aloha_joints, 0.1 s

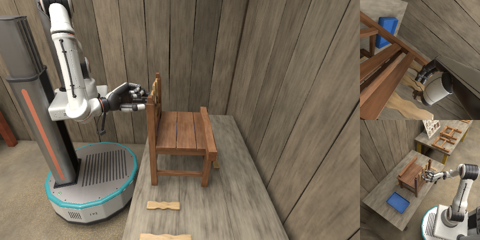R joints 82 26 126 -61 -117 -24, 402 -362 392, 95 -30 0, 30 95 0, 28, tips 22 42 176, 34 91 178, 9 92 178, -14 57 86, -30 57 77. Torso joints 426. Base. Camera 283 -1116 780, 27 80 -53, 95 -30 4
[1.431, 0.461, 2.205, -1.067, -2.042, -0.419, 0.21, 0.022, 0.042, 0.176, 0.034, 0.091, 0.178, 0.009, 0.092, 0.178, -0.014, 0.057, 0.086, -0.030, 0.057, 0.077, 0.426, 0.000, 0.000, 0.000]

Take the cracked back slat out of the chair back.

[1.432, 0.423, 2.207, -1.058, -2.052, -0.380, 0.10, 0.023, 0.057, 0.173, 0.033, 0.082, 0.176, 0.009, 0.085, 0.175, -0.014, 0.058, 0.083, -0.030, 0.058, 0.075, 0.426, 0.000, 0.000, 0.000]
